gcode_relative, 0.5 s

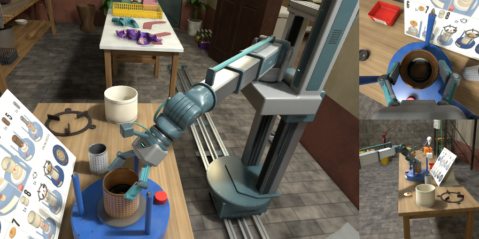R 737 635 152, 65 29 -70, 41 -91 0, 86. Camera 723 1082 637, -21 -81 -55, -98 18 10

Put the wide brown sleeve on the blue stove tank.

G91 G1 X0.0 Y0.0 Z0.0 A0.0 B0.0 C0.0 S96.0
